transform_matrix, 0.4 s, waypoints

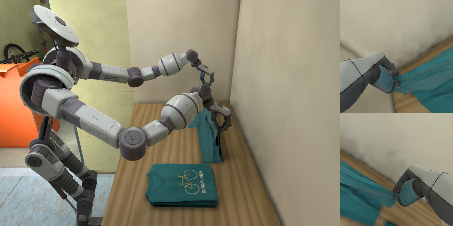R 897 -206 231, 0 -1 -100, 99 -14 0, 0, tips 22 52 151, 28 71 154, 6 68 153. L 982 403 229, 0 1 -100, -99 14 0, 0, tips 25 -50 152, 33 -71 155, 6 -70 154. Base. Camera 472 -1373 994, 11 87 -48, 99 -13 -1
right matrix: 0.140 0.990 0.003 0.897 0.990 -0.140 -0.008 -0.206 -0.007 0.004 -1.000 0.231; gripper: 0.000; thumb: 0.022 0.052 0.151; index: 0.028 0.071 0.154; middle: 0.006 0.068 0.153
left matrix: -0.135 -0.991 -0.001 0.982 -0.991 0.135 0.007 0.403 -0.007 0.002 -1.000 0.229; gripper: 0.000; thumb: 0.025 -0.050 0.152; index: 0.033 -0.071 0.155; middle: 0.006 -0.070 0.154
base: 0.000 0.000 0.000

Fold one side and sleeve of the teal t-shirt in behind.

right matrix: 0.140 0.990 -0.002 0.857 0.990 -0.140 -0.008 -0.201 -0.009 0.000 -1.000 0.213; thumb: 0.024 0.074 0.141; index: 0.029 0.053 0.146; middle: 0.006 0.061 0.150
left matrix: -0.136 -0.991 -0.005 0.942 -0.991 0.136 0.005 0.409 -0.004 0.006 -1.000 0.211; thumb: 0.025 -0.075 0.142; index: 0.030 -0.050 0.146; middle: 0.007 -0.061 0.150
